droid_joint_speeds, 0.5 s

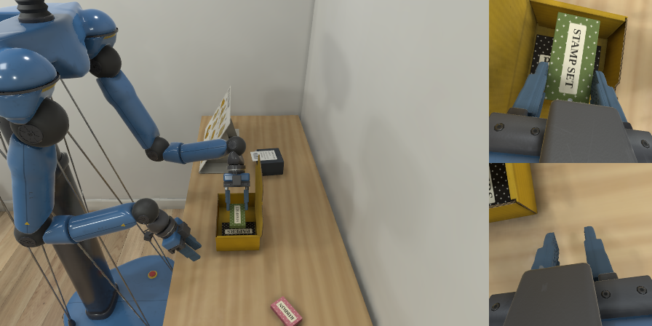R joints -5 -27 131 -3 -69 5, 390 -200 74, 57 0 -82, 1 -100 0, 35. L joints -12 17 89 39 -94 -70, 528 -26 102, 1 -64 -77, -100 -1 0, 55. Torso joints 693. Base. Camera 525 -872 903, 3 81 -58, 100 -3 0

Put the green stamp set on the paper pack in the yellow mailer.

[0.00, 0.00, 0.00, 0.00, 0.00, 0.00, 0.63, 0.00, -0.02, -0.18, 0.00, 0.15, -0.13, 0.45, 0.000, 0.000, 0.000, 0.000]
